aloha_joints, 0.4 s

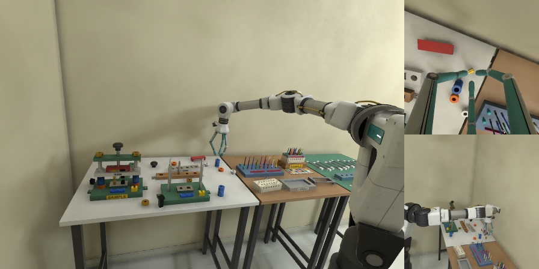R joints 99 51 -120 52 -73 72 -37, 654 -472 61, 3 -3 -100, -82 -58 -1, 24, tips 0 -18 199, 16 9 200, -16 9 200. Torso joints 358. Base. Camera 231 610 515, 44 -85 -28, -87 -48 10
[1.732, 0.881, -2.087, 0.914, -1.279, 1.263, -0.641, 0.14, 0.000, -0.018, 0.199, 0.016, 0.009, 0.200, -0.016, 0.009, 0.200, 0.358, 0.000, 0.000, 0.000]

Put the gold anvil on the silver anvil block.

[1.707, 0.876, -2.086, 0.893, -1.279, 1.239, -0.642, 0.14, 0.000, -0.018, 0.199, 0.016, 0.009, 0.200, -0.016, 0.010, 0.199, 0.358, 0.000, 0.000, 0.000]
